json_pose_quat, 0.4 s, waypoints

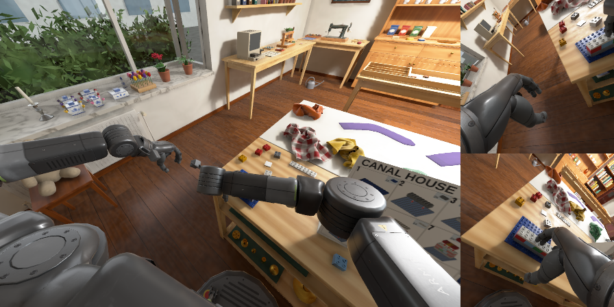R 386 168 69, 1 0 -100, 95 -31 1, 76, tips 15 1 124, 24 93 125, 7 92 125, -10 40 66, -22 39 60. L 360 430 131, 0 0 -100, -100 9 0, 42, tips 15 -18 124, 24 -75 125, 7 -75 126, -10 -41 66, -21 -39 60. Base. Head 25 42. Camera 89 38 594, 64 31 -70, 42 -91 -2
{"right": {"position": [0.386, 0.168, 0.069], "rotation": [0.004, 0.810, 0.586, 0.002], "gripper": 0.076, "thumb": [0.015, 0.001, 0.124], "index": [0.024, 0.093, 0.125], "middle": [0.007, 0.092, 0.125], "ring": [-0.010, 0.040, 0.066], "little": [-0.022, 0.039, 0.060]}, "left": {"position": [0.360, 0.430, 0.131], "rotation": [0.002, 0.673, -0.740, 0.001], "gripper": 0.042, "thumb": [0.015, -0.018, 0.124], "index": [0.024, -0.075, 0.125], "middle": [0.007, -0.075, 0.126], "ring": [-0.010, -0.041, 0.066], "little": [-0.021, -0.039, 0.060]}, "base": [0.000, 0.000, 0.000], "head": [0.431, 0.733]}

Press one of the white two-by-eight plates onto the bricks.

{"right": {"position": [0.400, 0.163, 0.075], "rotation": [-0.007, 0.810, 0.586, -0.003], "index": [0.023, 0.093, 0.125], "middle": [0.007, 0.093, 0.127]}, "left": {"rotation": [-0.002, 0.673, -0.740, 0.001], "gripper": 0.043, "little": [-0.021, -0.039, 0.059]}}
